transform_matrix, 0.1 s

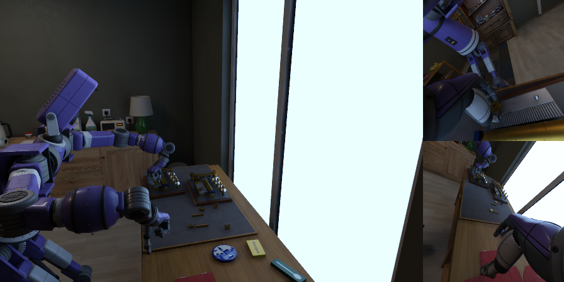R 471 -430 205, 0 0 -100, 54 84 0, 47, tips 15 4 124, 15 89 126, 7 43 74, -10 40 66. L 505 320 84, 4 0 -100, 92 39 3, 24, tips 15 -28 124, 24 -67 125, 6 -66 125, -10 -43 56. Base. Camera 456 -1191 748, 25 93 -27, 97 -26 0
right matrix: -0.841 0.541 0.003 0.471 0.541 0.841 -0.003 -0.430 -0.005 -0.001 -1.000 0.205; gripper: 0.047; thumb: 0.015 0.004 0.124; index: 0.015 0.089 0.126; middle: 0.007 0.043 0.074; ring: -0.010 0.040 0.066
left matrix: -0.392 0.919 0.036 0.505 0.920 0.392 -0.003 0.320 -0.017 0.032 -0.999 0.084; gripper: 0.024; thumb: 0.015 -0.028 0.124; index: 0.024 -0.067 0.125; middle: 0.006 -0.066 0.125; ring: -0.010 -0.043 0.056
base: 0.000 0.000 0.000

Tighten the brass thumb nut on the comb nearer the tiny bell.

right matrix: -0.841 0.541 0.003 0.471 0.541 0.841 -0.004 -0.431 -0.005 -0.001 -1.000 0.205; thumb: 0.015 0.005 0.124; index: 0.015 0.090 0.126
left matrix: -0.702 0.711 0.038 0.504 0.712 0.702 0.003 0.320 -0.025 0.029 -0.999 0.084; gripper: 0.027; thumb: 0.015 -0.025 0.124; index: 0.024 -0.068 0.125; middle: 0.006 -0.068 0.125
